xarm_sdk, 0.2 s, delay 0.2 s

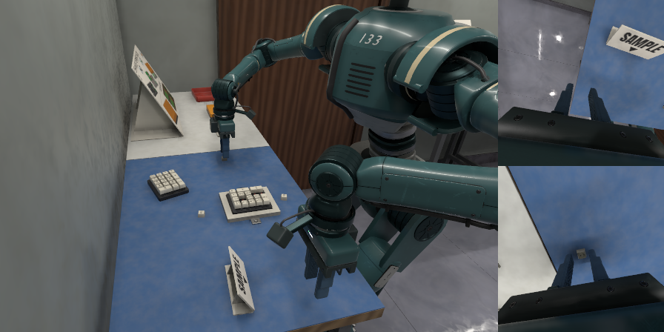R 356 -285 30, 0 1 -100, 1 100 1, 30. L 323 343 107, 0 0 -100, 1 -100 0, 30. Base. Camera 536 677 540, -23 -84 -50, -97 25 3
right.set_servo_cartesian([356.1, -285.0, 30.4, 179.7, 0.1, 179.4])
right.set_gripper_position(232)
left.set_servo_cartesian([323.2, 343.0, 107.2, 179.8, -0.1, 0.5])
left.set_gripper_position(232)
base.move(0.0, 0.0, 0.0)

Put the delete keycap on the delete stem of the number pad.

right.set_servo_cartesian([356.7, -283.7, 28.0, 179.8, 0.3, 179.8])
left.set_servo_cartesian([323.3, 343.0, 107.1, 179.8, -0.1, 0.5])
base.move(0.1, -0.1, 0.0)
